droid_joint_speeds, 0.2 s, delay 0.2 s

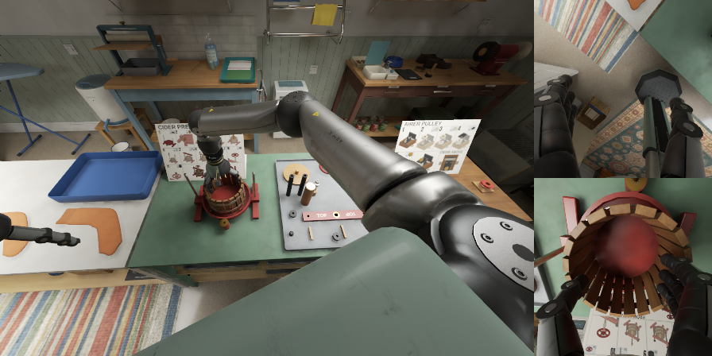R joints 88 6 -108 61 -73 5 67, 624 -35 968, 1 -2 -100, 17 99 -2, 97, tips 0 -57 145, 23 57 147, 0 57 147, -23 57 147. L joints -19 135 26 129 -74 28 -107, 406 385 1218, -6 19 -98, 24 -95 -20, 126, tips 0 76 145, 23 -74 147, 0 -74 147, -23 -74 147. Torso joints 874. Base. Head -24 52. Camera 141 -14 1594, 55 -26 -79, -41 -91 1

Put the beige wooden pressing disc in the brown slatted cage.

[-0.01, 0.52, -0.02, 0.31, 0.08, -0.11, -0.22, 0.42, 0.000, 0.017, 0.001, 0.000, -0.039, 0.000, 0.000, -0.033, 0.000, 0.000, -0.038, 0.000, -0.10, -0.03, -0.02, 0.05, 0.07, -0.12, 0.08, 0.00, 0.000, 0.000, 0.000, 0.000, 0.000, 0.000, 0.000, 0.000, 0.000, 0.000, 0.000, 0.000, 0.050, 0.000, 0.000, 0.00, 0.00, 0.00]
